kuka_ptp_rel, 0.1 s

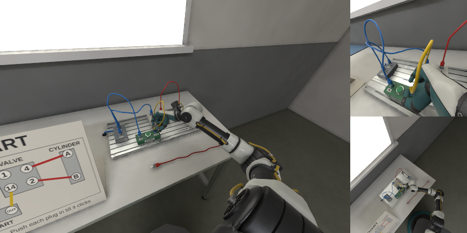R joints 10 56 111 77 -52 38, 520 -317 79, 10 70 -71, 99 -14 0, 10, tips 18 29 106, 17 65 108, 6 44 74, -10 40 66, -21 39 59. Torso joints 259. Base. Head -41 36. Camera 111 -63 565, 55 -53 -65, -65 -76 7

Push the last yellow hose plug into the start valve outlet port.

GRIP(10.7)
